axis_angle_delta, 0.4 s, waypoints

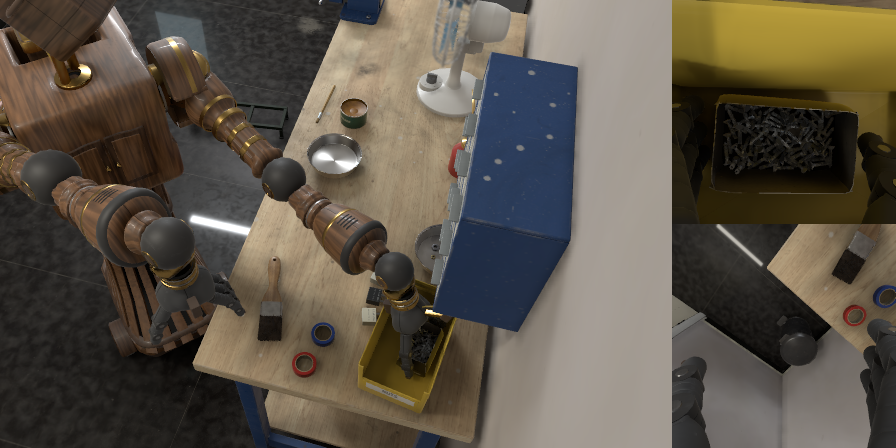R 679 11 296, 0 0 -100, 0 100 0, 126, tips 0 -75 145, 23 74 147, 0 74 147, -23 74 147. L 836 423 38, 36 16 -92, 54 -84 7, 126, tips 0 72 145, 23 -71 147, 0 -71 147, -23 -71 147. Camera 1220 -35 1253, -50 31 -81, 50 86 1

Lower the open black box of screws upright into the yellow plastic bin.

right position: 0.0 0.0 0.0
left position: 0.1 -0.6 1.6; rotation: 0.77 0.11 -0.63 2.9; gripper: 12.6; thumb: 0.0 0.1 0.0; index: 0.0 0.0 0.0; middle: 0.0 0.0 0.0; ring: 0.0 0.0 0.0
